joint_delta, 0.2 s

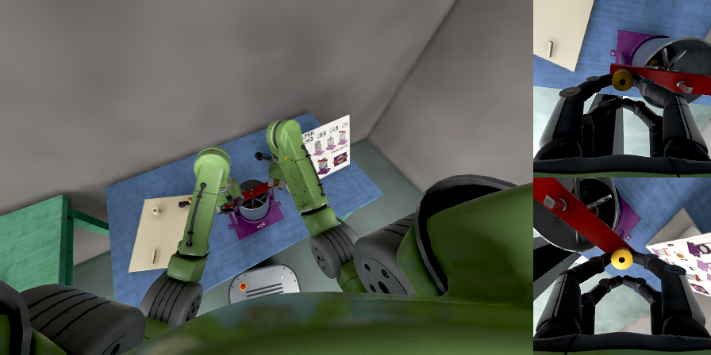R joints -11 -34 87 59 120 147 163, 431 -133 269, 0 0 -100, 85 -53 0, 23, tips 18 -20 146, 18 20 146, -18 6 142, -18 -6 142. L joints -26 -39 81 74 67 -156 -157, 376 57 270, 1 0 -100, 36 -93 0, 22, tips 19 19 147, 18 -19 146, -18 -6 142, -18 6 142. Torso joints 804. Base. Camera 97 -14 895, 50 -11 -86, -21 -98 0

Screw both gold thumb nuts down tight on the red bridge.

R500502498500499501504499t500499500i500501500m500501500r500499500 L502502493503497503496499t500501500i500499500m500499500r500501500 B500500500
